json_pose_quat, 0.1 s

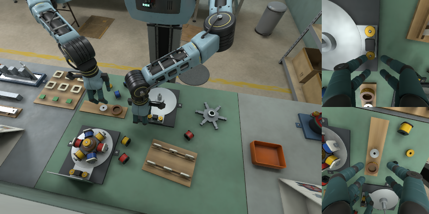R 501 -162 115, 0 0 -100, -98 -18 0, 48, tips 19 -32 131, 19 32 131, -19 32 131, -19 -32 131. L 533 15 44, -1 -1 -100, 100 1 -1, 27, tips 19 19 131, 19 -24 133, -19 -19 131, -19 18 131. Base. Camera 839 147 647, -52 -10 -85, -19 98 0
{"right": {"position": [0.501, -0.162, 0.115], "rotation": [0.002, -0.768, 0.640, -0.001], "gripper": 0.048, "thumb": [0.019, -0.032, 0.131], "index": [0.019, 0.032, 0.131], "middle": [-0.019, 0.032, 0.131], "ring": [-0.019, -0.032, 0.131]}, "left": {"position": [0.533, 0.015, 0.044], "rotation": [0.001, -0.705, -0.710, 0.004], "gripper": 0.027, "thumb": [0.019, 0.019, 0.131], "index": [0.019, -0.024, 0.133], "middle": [-0.019, -0.019, 0.131], "ring": [-0.019, 0.018, 0.131]}, "base": [0.000, 0.000, 0.000]}

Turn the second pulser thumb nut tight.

{"right": {"position": [0.501, -0.160, 0.115], "rotation": [0.001, -0.768, 0.640, -0.001], "gripper": 0.049, "index": [0.019, 0.033, 0.131]}, "left": {"position": [0.508, 0.022, 0.044], "rotation": [0.000, -0.704, -0.710, 0.002], "gripper": 0.021, "thumb": [0.019, 0.018, 0.130], "index": [0.019, -0.018, 0.131], "middle": [-0.019, -0.018, 0.131], "ring": [-0.019, 0.019, 0.131]}, "base": [0.000, 0.000, 0.001]}
